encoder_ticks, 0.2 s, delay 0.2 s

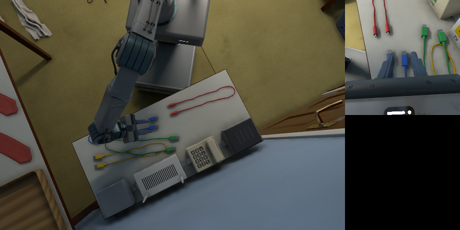R joints -5 58 -26 86 -121 -86 -156, 577 38 914, -25 70 -67, 94 34 0, 34. Torso joints 573. Camera 629 157 1938, -12 -2 -99, -16 99 0
1990,2711,1753,3021,666,1070,276,34,573

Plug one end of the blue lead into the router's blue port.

1980,2746,1753,3019,692,1090,258,34,573
